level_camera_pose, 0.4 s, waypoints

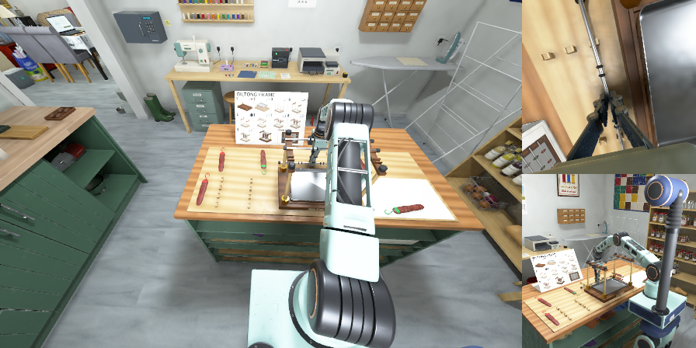R 278 683 665, 0 100 -1, -3 -1 -100, 7. Base. Camera 718, 0 76 65, 100 0 0
R569671416500600499497499400007 B500500500

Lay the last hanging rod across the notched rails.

R569670416501600499496499400000
